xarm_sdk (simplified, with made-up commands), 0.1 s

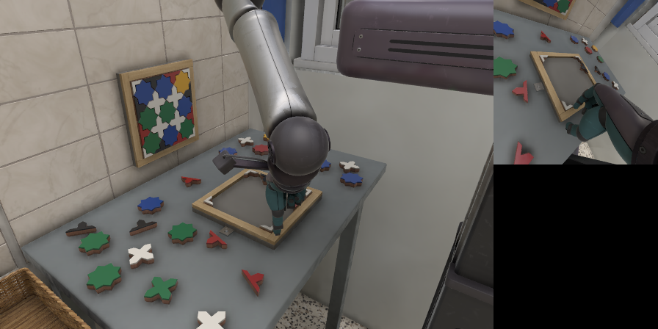R 243 104 66, 0 0 -100, 57 -82 0, 19, tips 15 23 124, 15 71 125, 7 43 74, -10 40 66, -21 39 60. Base. Camera -7 540 449, 52 -71 -47, -81 -59 -1
arm.set_servo_cartesian([243.0, 104.3, 66.3, 179.9, 0.2, 34.9])
arm.set_gripper_position(165)
arm.move_thumb(15.1, 23.3, 124.1)
arm.move_index(15.0, 70.7, 125.3)
arm.move_middle(6.7, 43.1, 73.5)
arm.move_ring(-10.2, 40.3, 66.1)
arm.move_little(-21.1, 39.4, 59.5)
base.move(0.0, 0.0, 0.0)

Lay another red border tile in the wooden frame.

arm.set_servo_cartesian([231.8, 152.6, 65.8, 179.9, 0.2, 47.4])
arm.set_gripper_position(164)
arm.move_thumb(15.2, 23.4, 124.1)
arm.move_index(14.8, 71.1, 125.3)
arm.move_middle(5.8, 43.5, 73.2)
arm.move_ring(-10.3, 40.4, 66.5)
arm.move_little(-20.8, 39.4, 59.7)
